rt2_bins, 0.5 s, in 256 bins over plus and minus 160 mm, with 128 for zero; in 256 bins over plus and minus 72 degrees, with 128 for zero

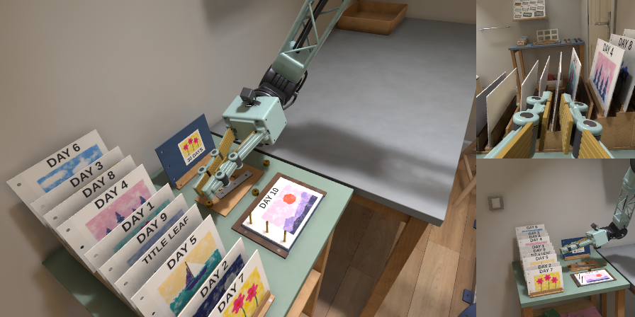R 923 208 144, 11 97 -21, 96 -16 -22, 13. Base. Camera 664 544 574, 36 -66 -66, -90 -42 -7

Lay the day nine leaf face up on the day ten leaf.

0 130 136 128 128 128 128 236 128 128 128
